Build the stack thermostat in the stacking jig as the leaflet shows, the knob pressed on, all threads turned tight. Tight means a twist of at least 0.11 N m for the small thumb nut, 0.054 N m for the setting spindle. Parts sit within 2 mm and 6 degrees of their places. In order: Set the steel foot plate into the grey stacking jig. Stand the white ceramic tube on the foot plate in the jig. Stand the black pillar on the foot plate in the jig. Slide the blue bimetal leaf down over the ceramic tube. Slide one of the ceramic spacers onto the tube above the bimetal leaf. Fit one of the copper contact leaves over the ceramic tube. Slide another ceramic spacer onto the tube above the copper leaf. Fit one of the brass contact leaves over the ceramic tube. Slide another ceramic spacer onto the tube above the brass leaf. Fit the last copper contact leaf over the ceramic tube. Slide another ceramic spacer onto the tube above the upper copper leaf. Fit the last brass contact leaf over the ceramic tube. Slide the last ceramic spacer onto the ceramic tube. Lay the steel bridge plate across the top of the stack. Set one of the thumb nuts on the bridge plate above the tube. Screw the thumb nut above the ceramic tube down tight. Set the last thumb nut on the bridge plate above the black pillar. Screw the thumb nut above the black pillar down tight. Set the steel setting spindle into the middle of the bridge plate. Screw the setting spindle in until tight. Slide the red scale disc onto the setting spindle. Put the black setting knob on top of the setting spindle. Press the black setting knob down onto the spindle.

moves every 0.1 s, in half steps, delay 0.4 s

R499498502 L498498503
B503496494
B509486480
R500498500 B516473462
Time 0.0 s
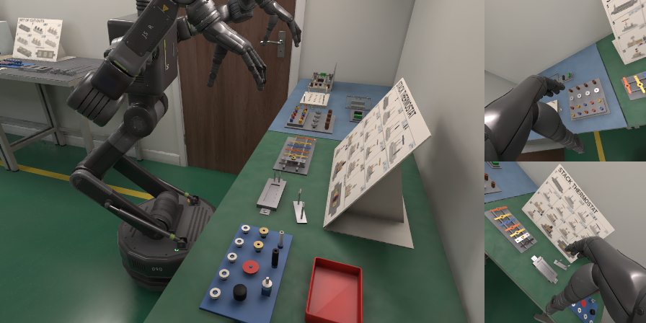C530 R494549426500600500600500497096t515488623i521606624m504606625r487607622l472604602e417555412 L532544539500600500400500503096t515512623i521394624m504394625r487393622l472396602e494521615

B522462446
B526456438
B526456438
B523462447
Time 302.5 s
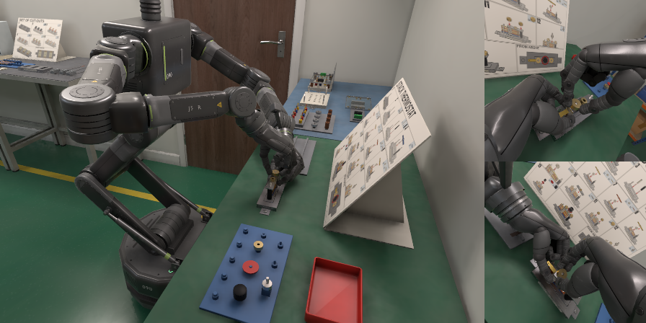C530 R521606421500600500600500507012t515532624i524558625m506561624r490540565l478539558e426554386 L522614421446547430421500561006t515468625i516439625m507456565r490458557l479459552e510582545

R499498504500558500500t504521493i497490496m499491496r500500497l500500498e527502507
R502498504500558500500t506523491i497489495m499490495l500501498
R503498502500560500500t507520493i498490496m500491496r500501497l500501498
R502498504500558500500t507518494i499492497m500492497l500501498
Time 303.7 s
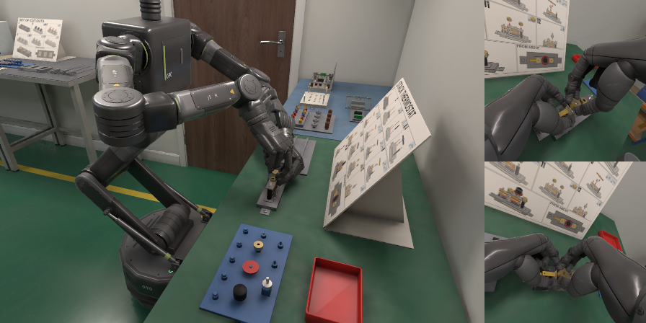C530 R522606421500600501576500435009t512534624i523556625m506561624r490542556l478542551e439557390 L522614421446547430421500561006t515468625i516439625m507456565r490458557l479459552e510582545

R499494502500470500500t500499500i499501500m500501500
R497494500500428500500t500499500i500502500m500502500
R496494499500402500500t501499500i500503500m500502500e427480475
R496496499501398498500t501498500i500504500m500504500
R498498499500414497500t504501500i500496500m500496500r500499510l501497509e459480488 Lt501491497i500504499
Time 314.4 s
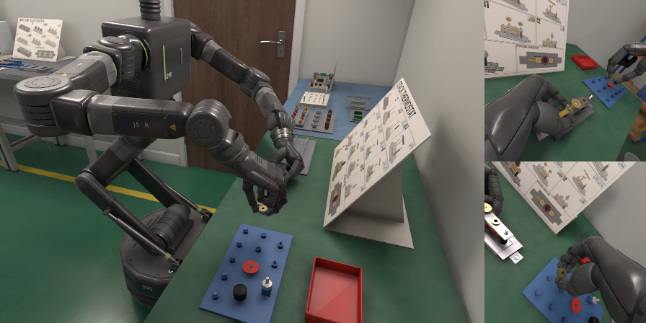C530 R511600378501600498600499499012t516532625i524560625m506559626r490541560l478541554e409549384 L522614421446547430421500561005t516468624i516439625m507456565r490458557l479459552e510582545

R506510544498492499500
R502520521
R498524506
R499520504
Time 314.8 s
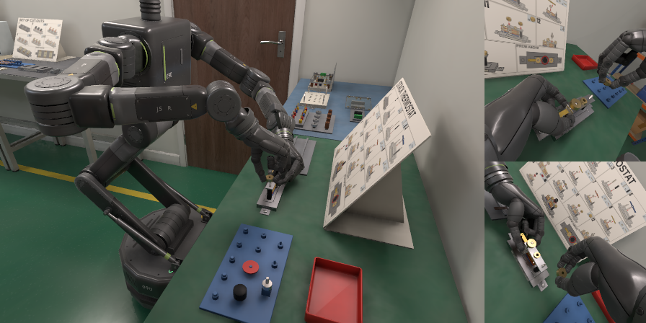C530 R516597403504600495597497522012t516532625i524560625m506559626r490541560l478541554e415549384 L522614421446547430421500561005t516468624i516439625m507456565r490458557l479459552e510582545

R499512502
hold
R499498502
hold
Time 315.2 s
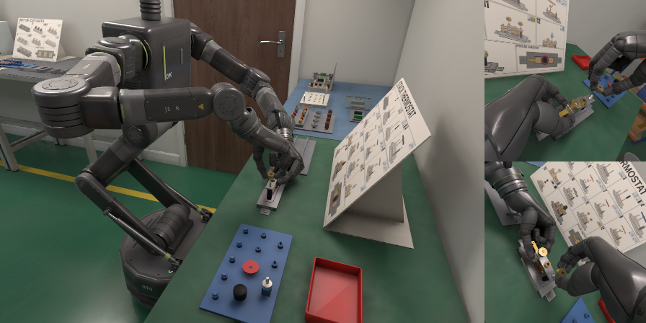C530 R517601407505600495597497525012t516532625i524560625m506559626r490541560l478541554e416550384 L522614421446547430421500561005t516468624i516439625m507456565r490458557l479459552e510582545

hold
R500498503499500504500
R500498503498500506500
R500502503
R500506503
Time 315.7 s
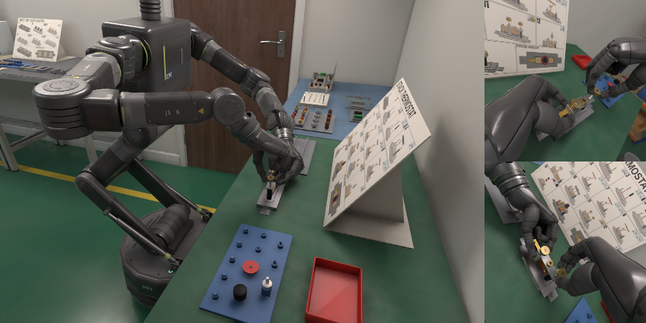C530 R517602407505600495597497524012t516532625i524560625m506559626r490541560l478541554e416550384 L522614421446547430421500561005t516468624i516439625m507456565r490458557l479459552e510582545

R499510502
R499508502
R499504502
hold
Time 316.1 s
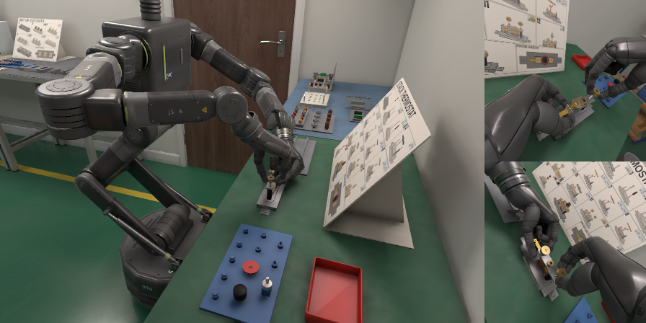C530 R517603407502600494597499525012t516532625i524560625m506559626r490541560l478541554e417551385 L522614421446547430421500561005t516468624i516439625m507456565r490458557l479459552e510582545

hold
hold
R499500502503500502500
R499502502506500502500
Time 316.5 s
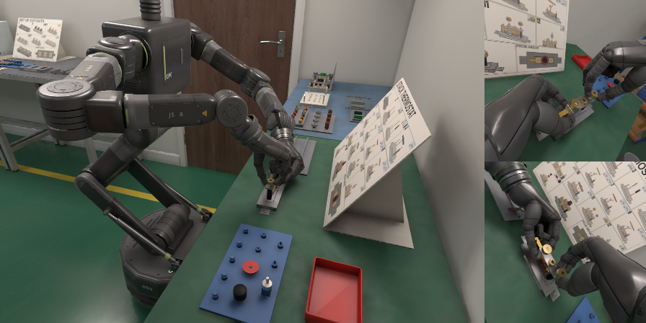C530 R517604407502600494597499525012t516532625i524560625m506559626r490541560l478541554e418551385 L522614421446547430421500561005t516468624i516439625m507456565r490458557l479459552e510582545

R500502500508500503500
R499500502509506501500 L499496504
R499500502506532502500
R499498502502564501500
R499498504500584500500
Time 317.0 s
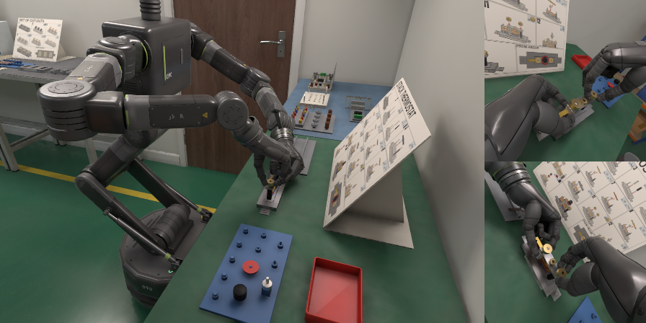C530 R517605407501600497597500525012t516532625i524560625m506559626r490541560l478541554e418551385 L522614421446547430421500561005t516468624i516439625m507456565r490458557l479459552e510582545

R499498504498592499500t501507498m500495498r500501499
R499498504500594500500t501508497m500494497l500500499e538508505
R500498503500596500500r499501498
R500498503500594500500t501508498
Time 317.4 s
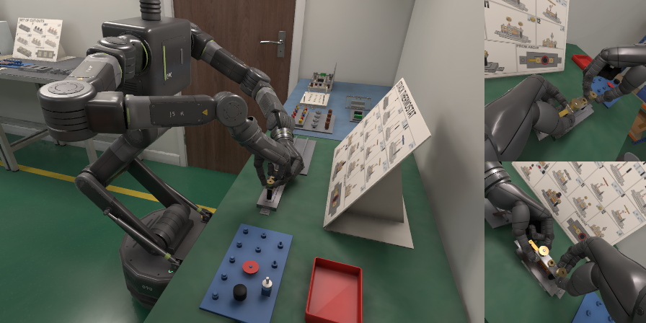C530 R517605407500600500600500491012t515532625i524560625m506559626r490541560l478541554e418552385 L522614421446547430421501561005t516468624i516439625m507456565r490458557l479459552e510582546

R499498504500594500500l500501499e575512519
R499498504500594500500 L500496503
R499498504500590500500t501507498m499496498
R500498503499562502500t500503500i500499500m500498500l500499500
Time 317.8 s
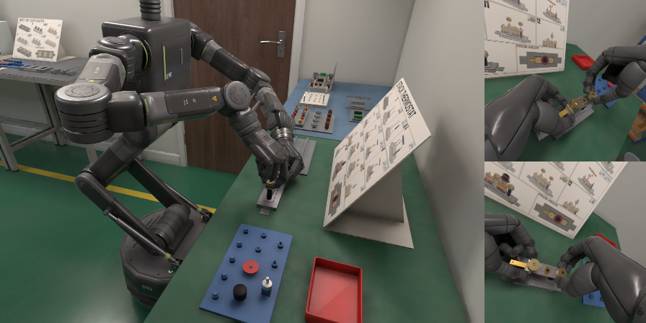C530 R517605407500600500576500435012t516532624i524560625m507558625r490542558l478541553e427554386 L522614421446547430421500561005t516468624i516439625m507456565r490458557l479459552e510582546

R499496504499526502500t500499500i500501500m500501500
R499494502499468502500t500499500
R499492502500422500500t500498500i500502500m500502500e431482472
R499492502502392501500t500497500i500503500m500502500e406478467
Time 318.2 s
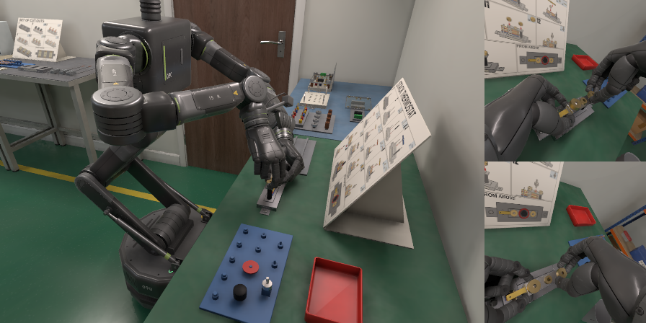C530 R517605407501600500531500405013t516532625i524560625m506559625r490542558l478541553e441556391 L522614421446547430421500561005t516468624i516439625m507456565r490458557l479459552e510582546

R498492503500384500500t500496500i500504500m500504500e408474473
R498494503500386500500
R498496503501388498500t500499500i500502500m500504500r500499503l501499502
R500498503501398498500t500501500r501498504l501499504
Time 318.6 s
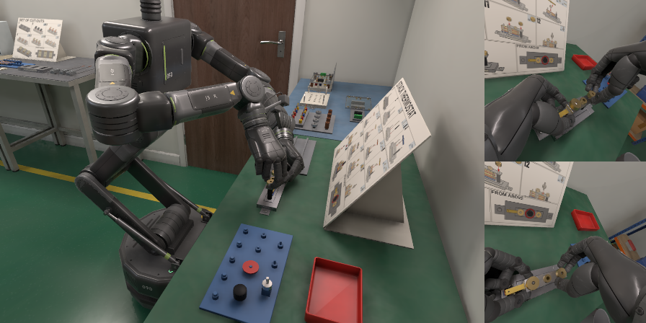C530 R517605407500600500564500423018t515529625i524562625m507561626r489542558l478540553e432554387 L522614421446547430421500561005t516468624i516439625m507456565r490458557l479459552e510582546

R502500501501406498500r501497504
R502500501501418498500t500505500i499497500m500496500r500499506l501500505
R500500500501444498500t499507500i499495500m500494500
R499500502t499507500i500495500m500494500
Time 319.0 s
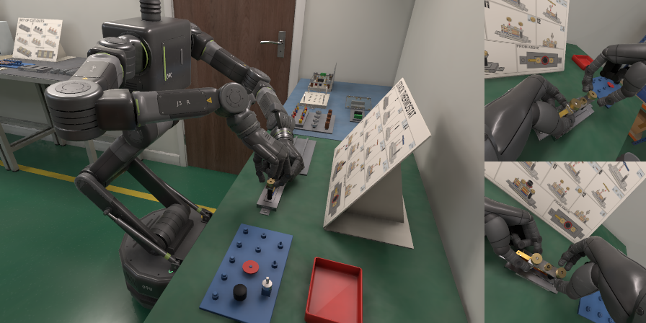C530 R517605407499600500599501485024t515527625i524565625m507566626r490541560l478539555e419551385 L522614421446547430421501561005t515468624i516439625m507456565r490458557l479459552e510582546

R498500503t500502499i500495500m500494499
R498500503500506500500i500499500m500496500
R498500503500532500500t501508498i499498499m500498499r500500499l500500499
R498500503500562500500t501512497i499497498m499497498r500500497l500500497
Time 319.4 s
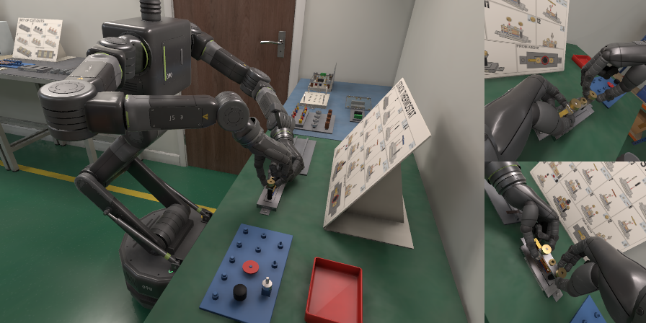C530 R517605407500600500597500524014t515532625i524562626m507561626r490540566l479539560e418551385 L522614421446547430421500561005t515468624i516439625m507456565r490458557l479459552e510582546

R498498503500584500500
R500498503500596500500t501509498r500500497l501500497
R500498503500604500500r500500497
R500498503500610500500i499495499r500500497l501501498
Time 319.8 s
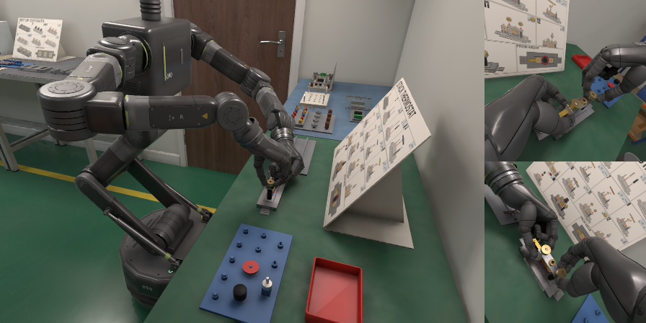C530 R517605407500600500600500506013t515533625i523561625m507560626r490540565l479539559e417551385 L522614421446547430421500561005t515468624i516439625m507456565r490458557l479459552e510582546

R500498503500614500500r500500497l500500498
R502498501499618502500e598518529
R500498503499608502500t501506498i500497499m500497499l500500499
R500498503497570500500t500502500i500499500m500499500r500500501l500501500
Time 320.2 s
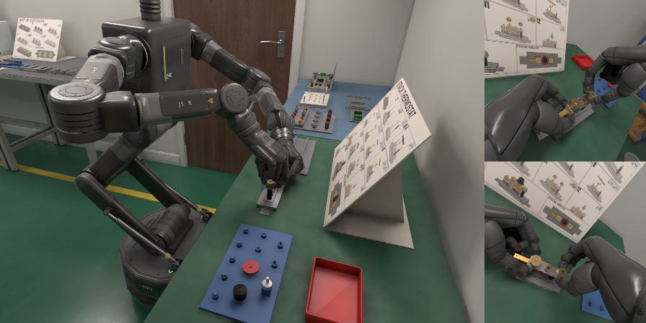C530 R517605407500600501583500444012t515533625i524561625m506560625r490540561l479540555e425554386 L522614421446547430421501561005t515468624i516439625m507456565r490458557l479459552e510582546

Rt501500500i500501500m500501500l500500501
Rt501499500i500502500m500502500
Rt501499500i500503500m500502500l501500501
Rt500498500i500503500m500503500
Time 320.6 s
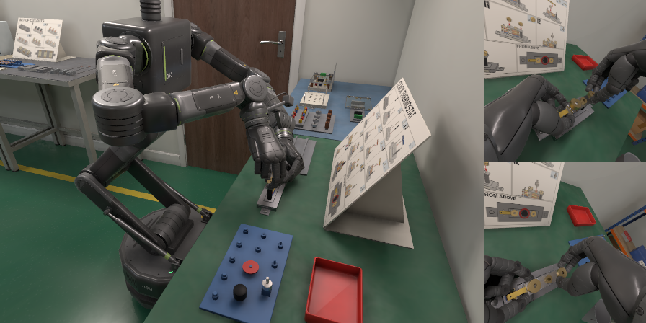C530 R517605407501600500531500405013t514532625i524561625m506560626r490539560l478540554e441557391 L522614421446547430421500561005t516468624i516439625m507456565r490458557l479459552e510582545

Rt500496500i500504500m500504500r500500501l501500501
Ri500502500r500500502l500500502
R498496503500502500500t501498499
Rt501500499r500500502l500500502
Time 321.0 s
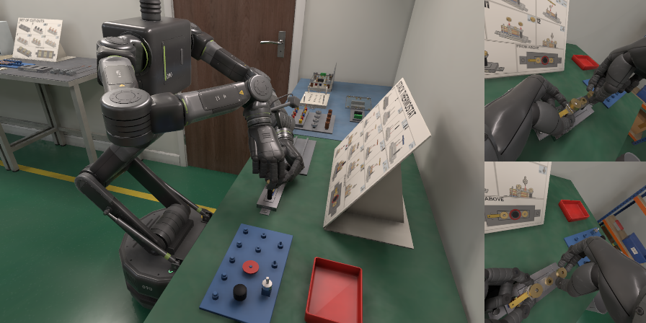C530 R517605407500600500528500404018t514530625i524564625m506563626r490539561l479540555e442557391 L522614421446547430421500561005t515468624i516439625m507456565r490458557l479459552e510582546

Rr500500502l500500502
R499498502r500500502
hold
Rr500501501l500499501
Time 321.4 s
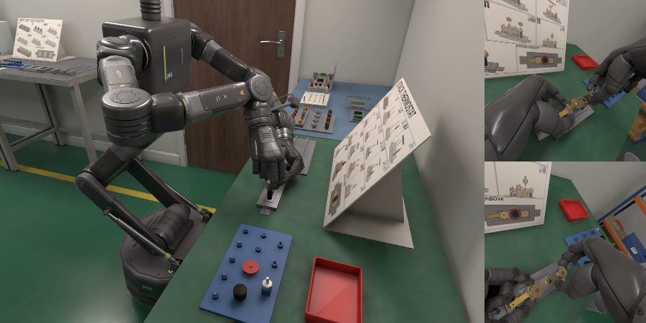C530 R517605407500600500527500404023t515527624i524566625m506566626r490539563l479540557e442557391 L522614421446547430421500561005t515468624i516439625m507456565r490458557l479459552e510582546

Rr500501501
hold
R500496503500472500500
R500494503502430501500
R499492502502398501500e415476468
R497492500500384500500
R499494502500386497500
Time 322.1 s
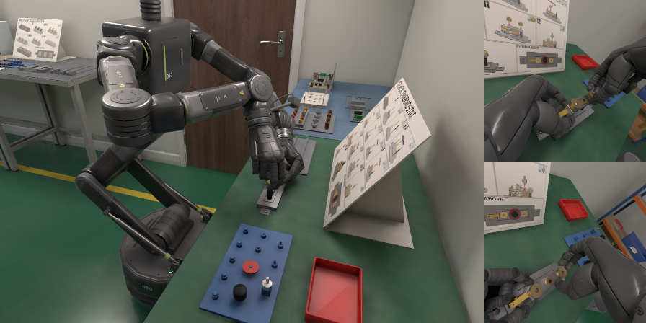C530 R517605407500600500528500404023t515528624i524566625m506566626r490540566l478539559e441557391 L522614421446547430421500561005t515468624i516439625m507456565r490458557l479459552e510582546

R500496503500388497500
R500496503501394498500
R499498502501400498500
R499500502501408498500t500501500i500498500m500497499
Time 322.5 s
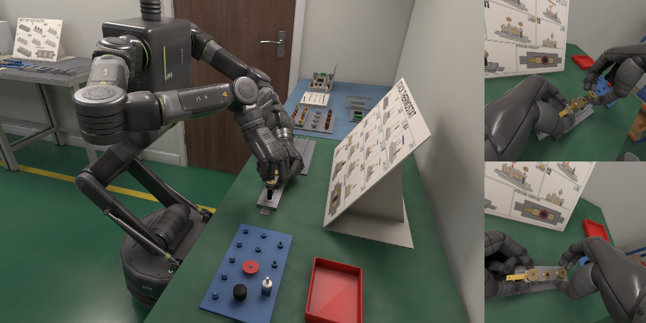C530 R517605407499600500580501440023t515528624i524566625m506566626r490540566l478539559e425553386 L522614421446547430421500561005t515468624i516439625m507456565r490458557l479459552e510582546

R500500503500436497500t500504500i500495500m500494499
R502500501i500495500
Rt500504500i500495500m500496500
R499498502500502500500t500499500i500495500m500496500
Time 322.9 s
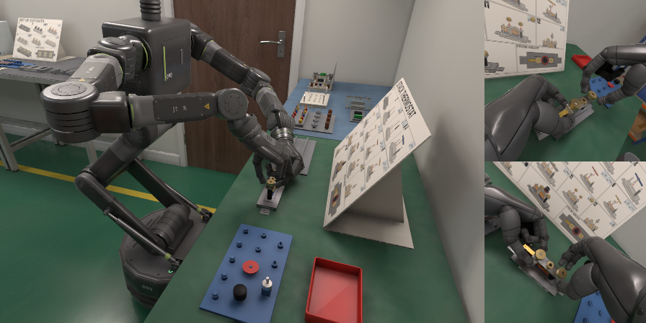C530 R517605407499600500600501504023t515528624i524566625m506566626r490540566l478539559e418552385 L522614421446547430421500561005t515468624i516439625m507456565r490458557l479459552e510582546

R498498503500526500500m500498500
R498498503500558500500t500505499i499498499m500499499
R498498503500582500500t501510498m500499499r500500497l501500497
R499498502500596500500t501509498m500498499
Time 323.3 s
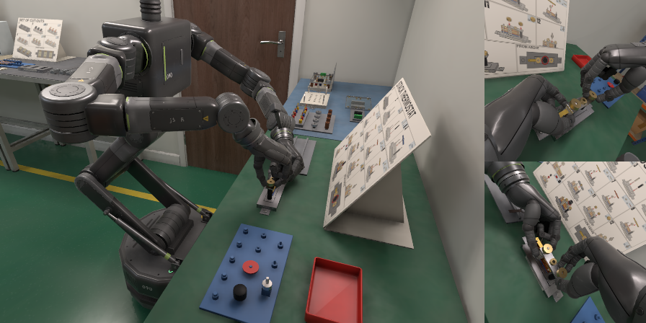C530 R517605407500600500597500524015t515530624i524560626m506560625r490540566l478539559e418552385 L522614421446547430421500561005t515468624i516439625m507456565r490458557l479459552e510582546

R500498503500604500500i500497499m500495498r500500497
R500498503500612500500t501506499r500500497l501500498
R500498503500616500500l500500498e582516520
R500498503500616500500r500500497l500500498
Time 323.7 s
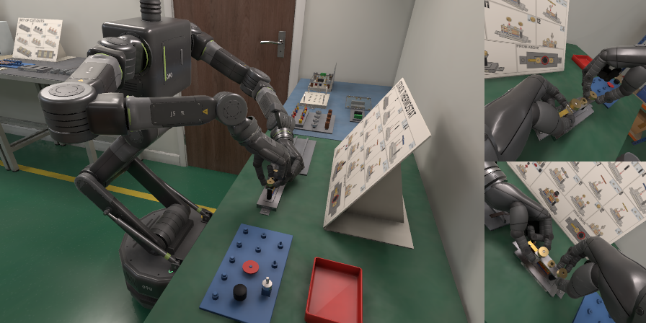C530 R517606407500600500600500494013t515531624i523559625m506560625r490540565l479539559e418553385 L522614421446547430421501561005t515468624i516439625m507456565r490458557l479459552e510582546

R500496503500612500500t501505499i499498500m500496499
R500496503499576502500t500502500i500499500m500499500r500500501l501500500
R500494503499528502500t500499500i500501500m500501500l500500501
R499494502499464502500i500502500m500501500e472486487
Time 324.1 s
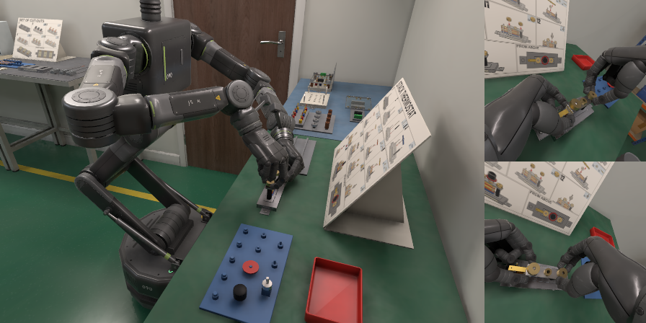C530 R517606407500600501566501424013t515532624i524559625m506560625r491540561l479539555e433556388 L522614421446547430421500561005t515468624i516439625m507456565r490458557l479459552e510582546

R498492503500418500500t501498500i500503500m500502500l500500501
R496492502500392500500t500498500i500503500m500502500
R498494503500384500500t500497500i500503500m500503500
R499496502500384500500t500499500i500504500m500503500r500500501l500500501
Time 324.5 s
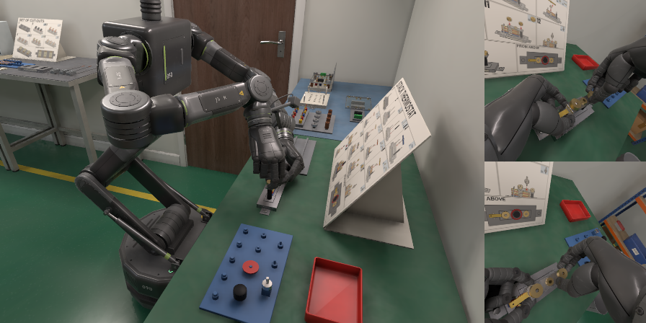C530 R518605407500600500531500405015t514531625i524559625m506562626r491540561l479539555e440558391 L522614421446547430421500561005t516468624i516439625m507456565r490458557l479459552e510582546

R500498503501386498500r500500502l500500502e433476486
R499498502501394498500
R500498500501402498500r500500502l500500502
R500500503501420498500t500506500i500495500m500494500r499500503l500500502
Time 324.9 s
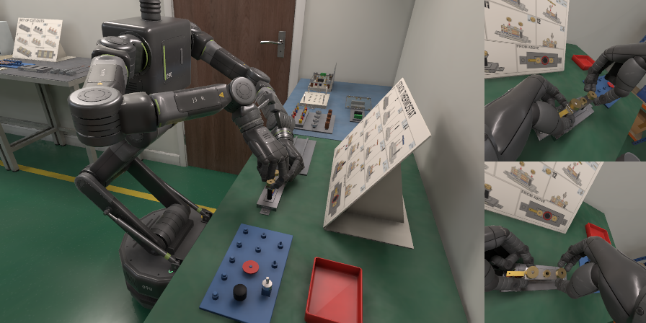C530 R517605407499600500579501438020t515528625i524563625m506564626r491540561l479539556e427555386 L522614421446547430421501561005t515468624i516439625m507456565r490458557l479459552e510582546

R502500501502452497500t500507500
R500500503t500506500i500494500m500494500
Rt500501499i500494500m500498499
R498500503500512500500i500494500
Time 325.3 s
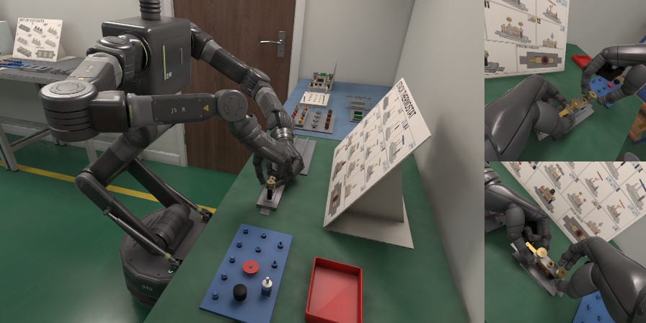C530 R517605407499600500599501511022t515528625i524565625m506566626r491540564l478539558e418552385 L522614421446547430421500561005t515468624i516439625m507456565r490458557l479459552e510582546

R498500503499540502500t501505499i499499500m500497499
R498500503499568502500t501510498i499498499m500495499r500500499l501500499
R499498502500588500500r500500497l501500497
R500498503500600500500i499497498m500495498
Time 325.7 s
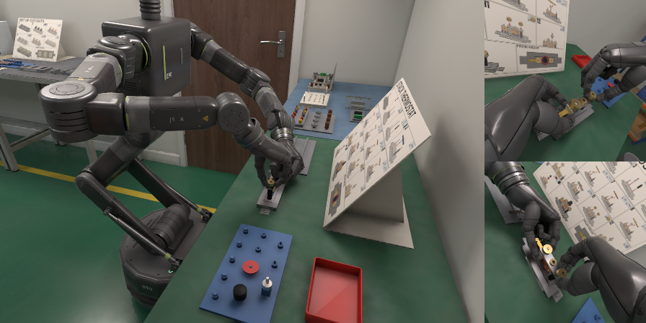C530 R517605407500600500597500525013t515531625i524559626m506560626r490540566l478539559e418552385 L522614421446547430421500561005t515468624i516439625m507456565r490458557l479459552e510582546

R500498503500606500500t501509498i499496498m500494498r500500497l501500497
R500498503498612499500r500500497
R500498503498616499500l500500498e588516522
R500498503500618500500r500501497l500501498
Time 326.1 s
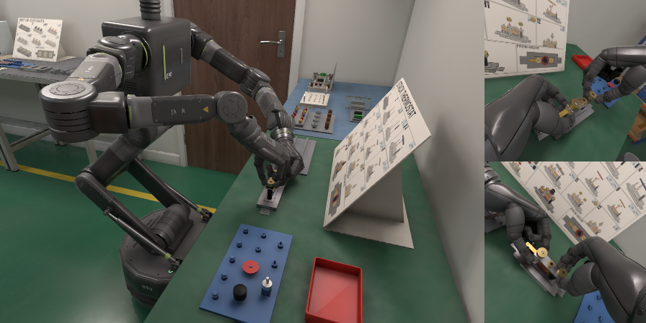C530 R517605407499600500599501488012t514533625i524559626m507560626r490540564l479539558e419552385 L522614421446547430421500561005t515468624i516439625m507456565r490458557l479459552e510582546

R500498503500598500500t501505499i499498500m500497499r500500499l500500499
R499498502499560502500t500501500i500499500m500499500r500500501l501500501
Rt500499500i500501500m500501500l500500501
Rt501499500i500502500m500502500l500500501
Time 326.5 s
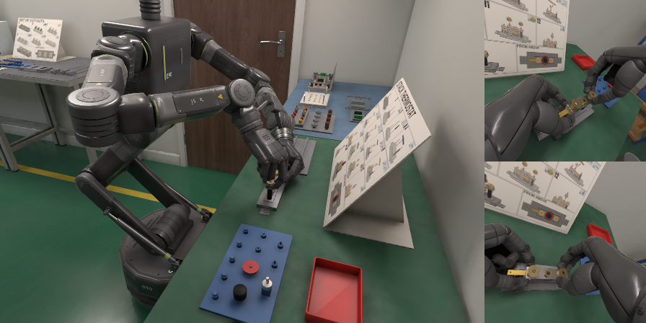C530 R517605407501600500560500420011t514533625i524558625m507560626r490540560l479539555e435556389 L522614421446547430421500561005t515468624i516439625m507456565r490458557l479459552e510582546

Rt501498500i500503500m500502500
Rt500498500i500503500m500503500
Rt500496499i500505499m500505499r500500502l501500502
Rt501497499i500504500m500504499
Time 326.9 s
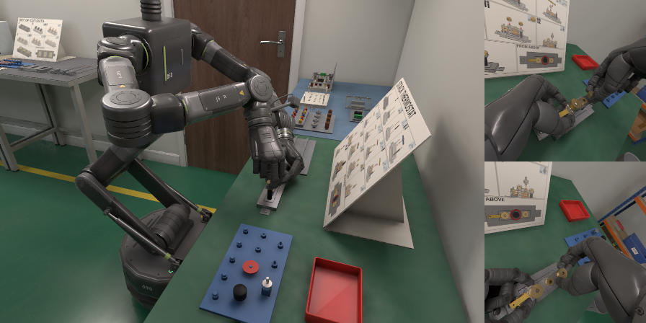C530 R517605407500600500528500404014t514531625i524559626m507561627r490540561l479540555e442558391 L522614421446547430421500561005t516468624i516439625m507456565r490458557l479459552e510582546

Rt501499499m500502499r500500502l500500502
Rr500500502l500500502
Rm499499500r500500502
Rr500500502l500500502
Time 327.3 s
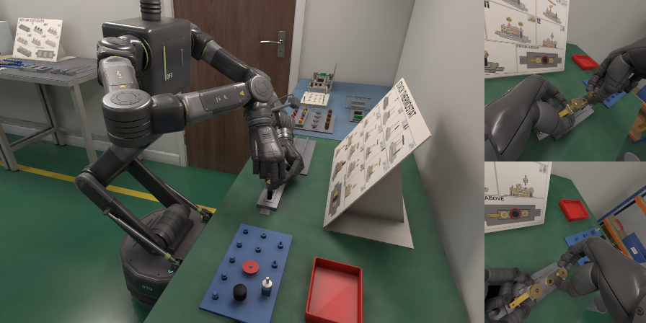C530 R517606407500600500528500404022t514528625i524564625m507566626r490540562l479539556e442558391 L522614421446547430421500561005t516468624i516439625m507456565r490458557l479459552e510582546

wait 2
R500494503500458500500
R499490504500416500500
R496490502500386500500e400474465 L499496502
R496492502501382498500e404474473
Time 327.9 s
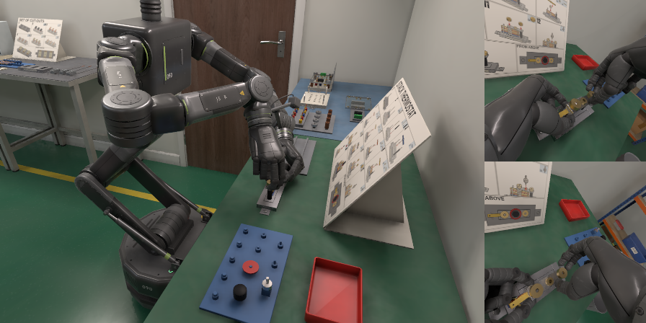C530 R517606407500600500528500404023t515528624i524566626m506566625r490540566l478539559e442558391 L522614421446547430421500561005t516468624i516439625m507456565r490458557l479459552e510582546

R499496502501382498500e414476480
R499498502501388498500
R499498502500396497500
R500498500500404497500e474488496
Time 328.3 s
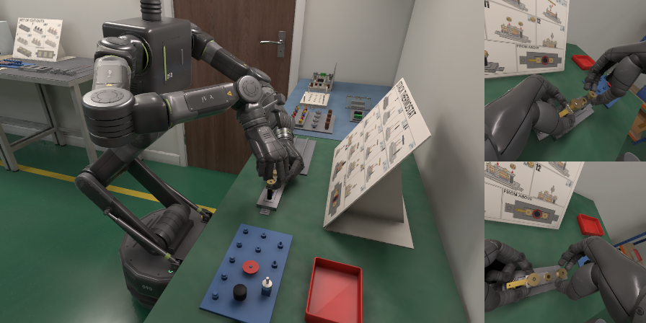C530 R517605407499600500572501431023t515528624i524566626m506566625r490540566l478539559e427554386 L522614421446547430421501561005t515468624i516439625m507456565r490458557l479459552e510582545

R502500501500420497500t500503501i499495500m500496500
R502500501501452498500i499494500m500495500
Rt500504500i500494500m500495500
Rt500501500i500494500m500495500
